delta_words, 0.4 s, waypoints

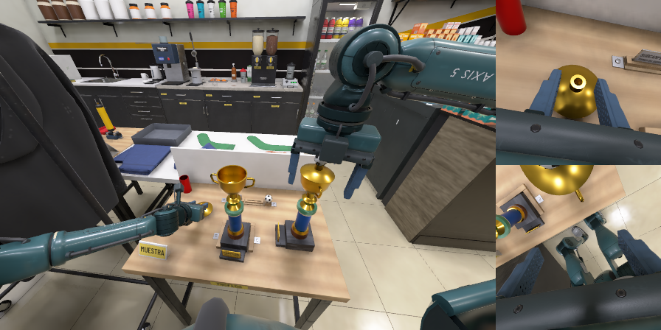R 140 217 245, 0 100 0, 92 0 -39, 94. L -193 510 450, 16 58 80, 98 0 -19, 42. Base. Camera 559, 0 57 82, 100 0 0

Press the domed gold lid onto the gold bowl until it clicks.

R right 0 L right 2 down 11 away 8 B500500500
